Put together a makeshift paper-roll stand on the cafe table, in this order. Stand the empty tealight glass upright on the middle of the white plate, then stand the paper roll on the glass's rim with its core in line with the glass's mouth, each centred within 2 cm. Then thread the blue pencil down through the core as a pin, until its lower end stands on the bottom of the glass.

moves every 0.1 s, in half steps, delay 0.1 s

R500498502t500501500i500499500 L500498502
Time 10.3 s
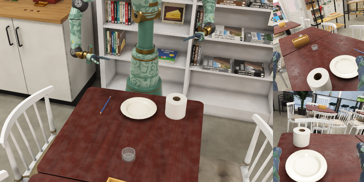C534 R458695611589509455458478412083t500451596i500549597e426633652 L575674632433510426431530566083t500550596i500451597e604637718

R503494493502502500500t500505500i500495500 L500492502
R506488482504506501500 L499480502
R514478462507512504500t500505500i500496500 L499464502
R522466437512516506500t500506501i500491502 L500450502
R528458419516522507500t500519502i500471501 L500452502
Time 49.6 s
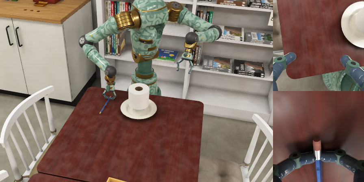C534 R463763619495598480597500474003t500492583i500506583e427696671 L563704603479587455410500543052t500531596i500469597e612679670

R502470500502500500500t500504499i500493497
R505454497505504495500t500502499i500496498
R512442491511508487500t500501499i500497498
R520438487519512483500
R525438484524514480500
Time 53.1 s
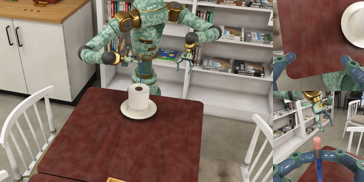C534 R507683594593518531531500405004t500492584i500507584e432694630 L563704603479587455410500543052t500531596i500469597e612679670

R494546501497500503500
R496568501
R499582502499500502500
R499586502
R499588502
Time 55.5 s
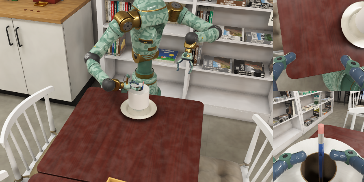C534 R506722593593521530531499405025t500482585i500517584e439706637 L563704603479587455410500543052t500531596i500469597e612679670

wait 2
R500496502
R501486504
R499474502
R492458500
R481446496
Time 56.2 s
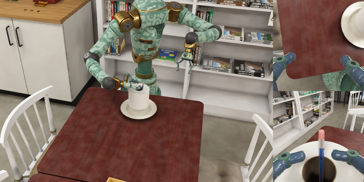C534 R506719593593521530531499405026t500481585i500518584e438705637 L563704603479587455410500543052t500531596i500469597e612679670

R456446490
R434452483
R423460477
R420468475
R436478482
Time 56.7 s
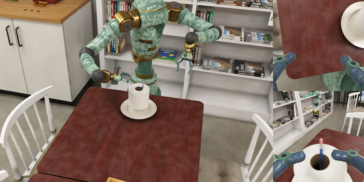C534 R492706589593521530531499405026t500481585i500518584e432698636 L563704603479587455410500543052t500531596i500469597e612679670

R461486491
R483490496
R494496501
hold
hold
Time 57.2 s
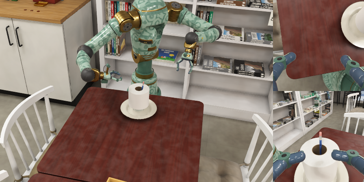C534 R482703586593521530531499405026t500481585i500518584e430695635 L563704603479587455410500543052t500531596i500469597e612679670

hold
hold
R503498503
hold
hold
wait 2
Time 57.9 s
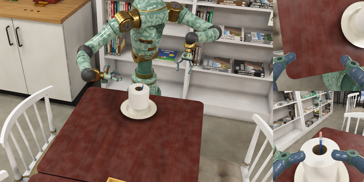C534 R483703586593521530531499405026t500481585i500518584e430695635 L563704603479587455410500543052t500531596i500469597e612679670

hold
hold
hold
hold
hold
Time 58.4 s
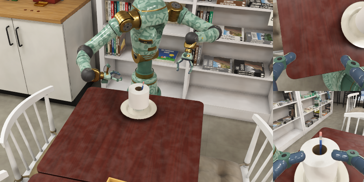C534 R483703586593521530531499405026t500481585i500518584e430695635 L563704603479587455410500543052t500531596i500469597e612679670

done
